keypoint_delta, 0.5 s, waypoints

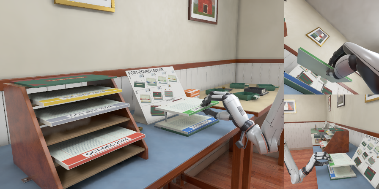R 280 236 1009, -70 4 71, -5 -100 0, 4, tips 18 39 179, 29 64 169, 7 64 165, -16 68 165, -39 81 155. Base. Camera 351, 0 18 98, 100 2 0

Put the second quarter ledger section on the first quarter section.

R496508504502501501503510502t502529492i500491495m500489492r500500500 B500500500
